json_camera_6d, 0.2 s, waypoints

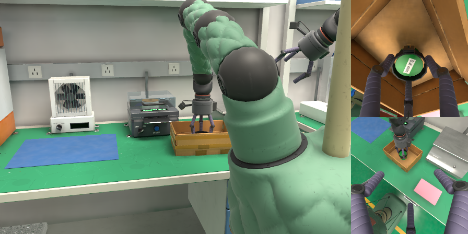R 372 -166 1063, -56 51 65, 30 -61 73, 102. L 109 71 1297, 0 97 25, 1 -25 97, 70. Camera 463, 0 -97 -26
{"right": {"position": [0.372, -0.166, 1.063], "rotation": [-0.771, -0.609, -0.185, 0.303, -0.607, 0.735], "gripper": 0.102}, "left": {"position": [0.109, 0.071, 1.297], "rotation": [-1.000, -0.003, 0.006, 0.007, -0.250, 0.968], "gripper": 0.070}}

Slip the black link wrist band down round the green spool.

{"right": {"position": [0.372, -0.166, 1.063], "rotation": [-0.771, -0.609, -0.185, 0.303, -0.608, 0.734], "gripper": 0.102}, "left": {"position": [0.109, 0.092, 1.301], "rotation": [-1.000, -0.003, 0.006, 0.006, -0.251, 0.968], "gripper": 0.060}}
